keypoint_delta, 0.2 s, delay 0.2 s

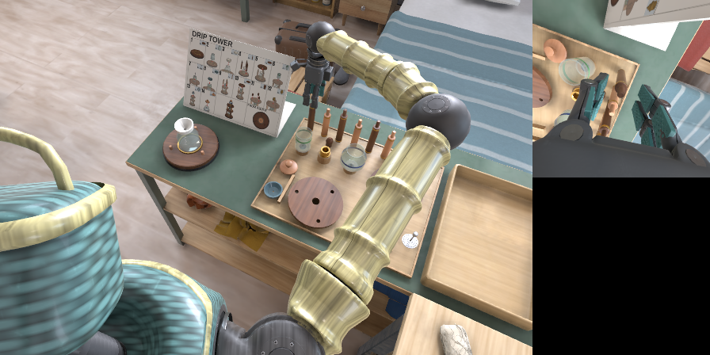R 143 883 904, 0 100 -1, 41 1 91, 52. Camera 1065, -2 84 55, 100 2 0

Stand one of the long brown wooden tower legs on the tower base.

R501540500500501501499500501
